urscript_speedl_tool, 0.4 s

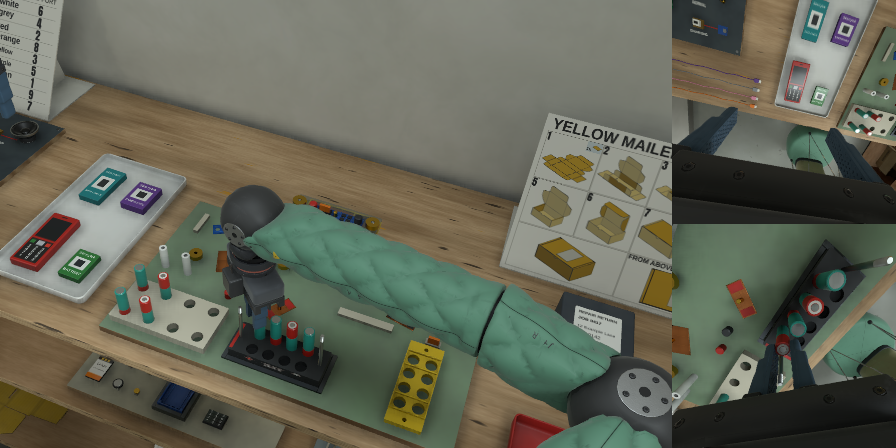R -68 800 625, 0 100 0, 46 0 -89, 16. L -515 577 841, 0 100 0, 94 0 -33, 110. Camera 1689, 5 69 72, 100 -7 0

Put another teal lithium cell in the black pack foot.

speedl(in_tool([0.000, 0.000, 0.001, 0.00, 0.00, 0.00]), a=5) # right
rq_move(182) # right
speedl(in_tool([0.000, 0.000, 0.000, 0.00, 0.00, 0.00]), a=5) # left
rq_move(0) # left
